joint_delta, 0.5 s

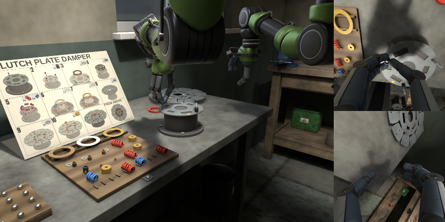R joints 33 -10 118 0 -110 0, 408 -435 148, 52 -33 -79, 66 -43 61, 60, tips 0 -39 145, 12 38 146, -12 38 146. L joints -31 17 80 31 -79 119, 501 -92 106, 0 6 -100, -2 -100 -6, 1, tips 0 9 145, 12 -9 147, -12 -9 147. Torso joints 795. Base. Camera -85 524 347, 64 -70 -32, -74 -68 -1

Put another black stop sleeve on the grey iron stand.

R500500500500500500501t500500499i500500500m500500500 L500501475503522487499t500495498i500503499m500504498 B500500500
